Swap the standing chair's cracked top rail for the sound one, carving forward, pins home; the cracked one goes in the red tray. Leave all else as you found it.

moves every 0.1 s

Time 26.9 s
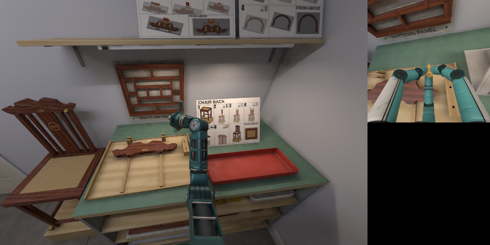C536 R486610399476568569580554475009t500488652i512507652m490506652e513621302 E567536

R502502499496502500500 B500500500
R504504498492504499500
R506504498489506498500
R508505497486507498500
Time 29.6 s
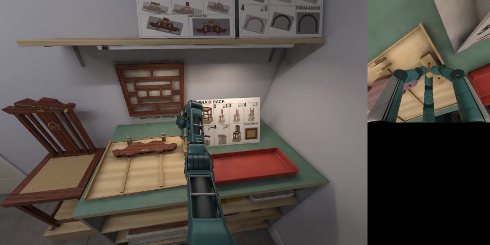C536 R500630393500600503560502420009t500488652i512507652m490506652e511595315 E567536

R499505499
R498504498
R499504498
R500504500
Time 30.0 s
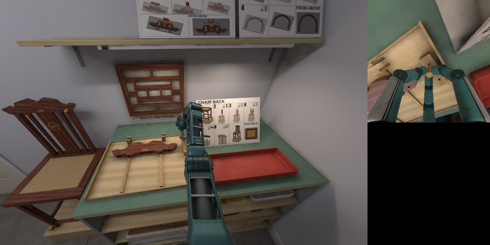C536 R500632393499600503560503420009t500488652i512507652m490506652e511597315 E567536

hold
R500501500
hold
hold
R500506500
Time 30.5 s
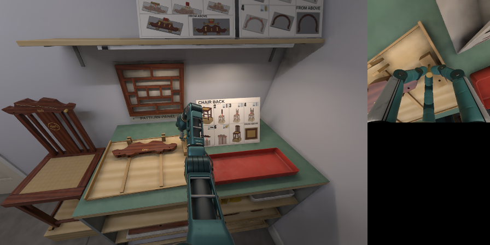C536 R500632393499600503560503420009t500488652i512507652m490506652e511597315 E567536

R500512500
R500515499
R500513500
R500508500
